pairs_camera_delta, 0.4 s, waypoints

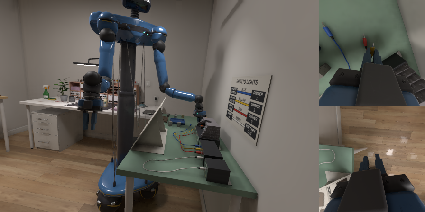R -316 95 647, -1 99 -13, -99 -3 -13, 22. L 352 159 1222, 14 96 24, 62 10 -78, 10. Base. Camera 422, 8 -98 -20

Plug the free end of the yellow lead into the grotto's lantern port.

R: position x=+0 y=+0 z=+0 | L: position x=-56 y=-58 z=-26 rotation rx=+1.4 ry=+4.8 rz=+2.6 grip=-10 | base forward=+0 left=+0 turn_left=+0.0
